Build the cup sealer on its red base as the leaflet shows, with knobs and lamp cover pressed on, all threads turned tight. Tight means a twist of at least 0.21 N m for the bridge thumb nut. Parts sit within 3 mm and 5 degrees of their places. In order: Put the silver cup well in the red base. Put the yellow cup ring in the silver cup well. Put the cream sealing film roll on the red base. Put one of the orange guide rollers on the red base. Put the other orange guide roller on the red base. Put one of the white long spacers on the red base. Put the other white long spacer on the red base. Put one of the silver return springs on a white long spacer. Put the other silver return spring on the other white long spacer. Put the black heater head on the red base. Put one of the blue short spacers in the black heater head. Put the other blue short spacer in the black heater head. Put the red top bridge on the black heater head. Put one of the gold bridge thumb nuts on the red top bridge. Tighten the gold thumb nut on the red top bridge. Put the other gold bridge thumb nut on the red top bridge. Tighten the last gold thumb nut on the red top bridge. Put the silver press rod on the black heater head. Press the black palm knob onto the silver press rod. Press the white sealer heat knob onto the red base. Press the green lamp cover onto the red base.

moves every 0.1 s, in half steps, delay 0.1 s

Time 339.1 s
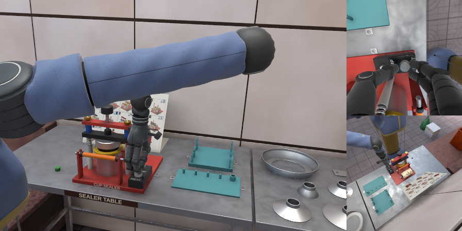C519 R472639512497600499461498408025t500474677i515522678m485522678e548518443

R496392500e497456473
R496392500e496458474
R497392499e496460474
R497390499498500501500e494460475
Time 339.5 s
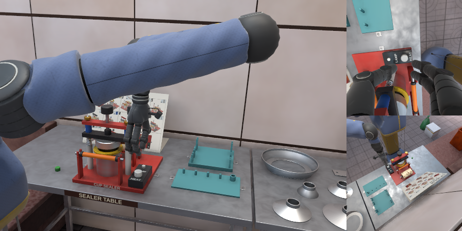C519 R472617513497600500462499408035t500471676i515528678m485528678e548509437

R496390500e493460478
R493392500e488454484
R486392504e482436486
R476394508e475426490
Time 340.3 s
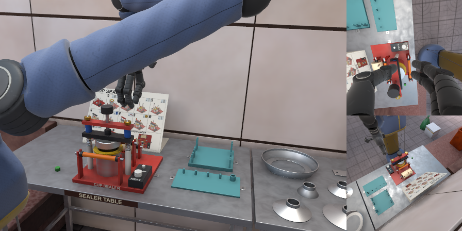C519 R464573515496600500462499408035t500471676i515528678m485528678e537480433

R400492529e453452560
R400516529501500502500e460478572
R403530530e464490577
R405538529502500503500e464498582
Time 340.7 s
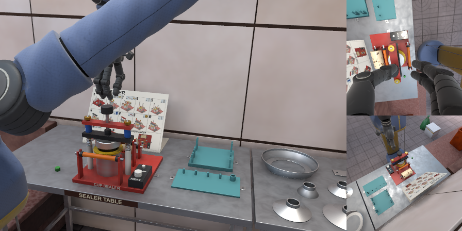C519 R443570521497600499462498408035t500471676i515528678m485528678e523465446

R410538526e466504578
R415536523e470514576
R416538524e471526582
R413542527e464526586
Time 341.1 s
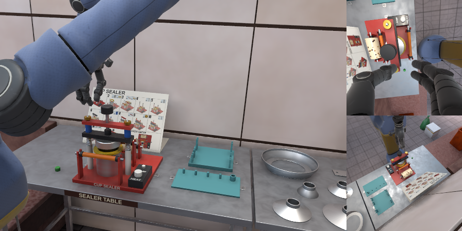C519 R424579527496600500461498408035t500471676i515528678m485528678e513464465

R411548528502500503500e454524585
R410556526e452526585
R415562523e451532583
R424570522502500503500e451540580
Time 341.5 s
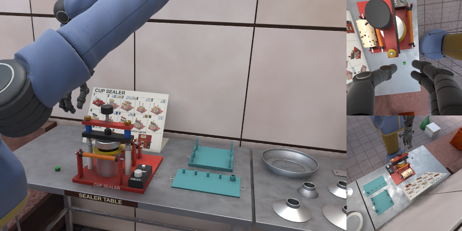C519 R402591534495600500461498408035t500471676i515528678m485528678e496469490

R433578521e458548576
R442586517e461556574
R451594512e466564571
R461598510e474570564
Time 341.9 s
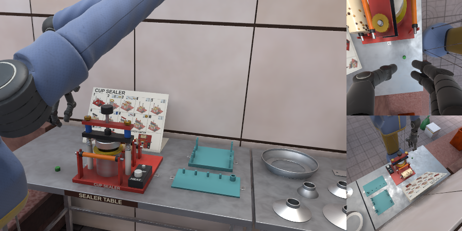C519 R390607538494600500462498408035t500471676i515528678m485528678e487476503

R471602506502500503500e480574555
R481604503e488578548
R489606502e493582545
R496606500e494584539
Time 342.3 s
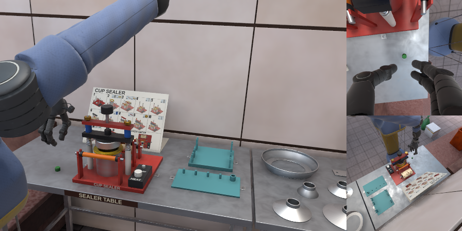C519 R383632540493600500462498408035t500471676i515528678m485528678e480495519

R499590498e499572529
R498560497e502552518
R499530498e505528508
R499512498e502512503
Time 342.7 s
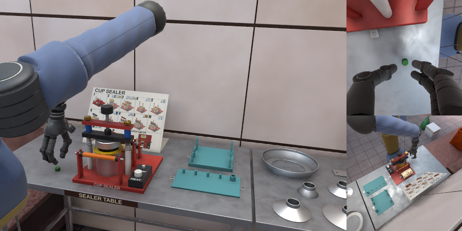C519 R383649541493600500462498408035t500471676i515528678m485528678e478505523

Re504506500
hold
hold
R496508498t500501500i500499500m500499500
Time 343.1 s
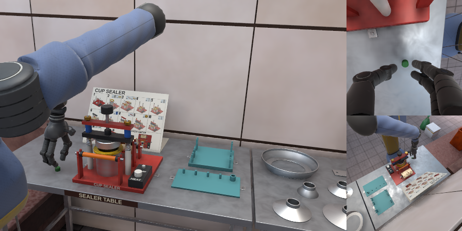C519 R383650541493600501461498408035t500471676i515528678m485528678e478506524

R494520499t500508498i500493498m500493498
R494526499t500503500i500496500m500496500
R497526499t500508498i500493498m500493498
R499522498t500518494i500486496m500485496
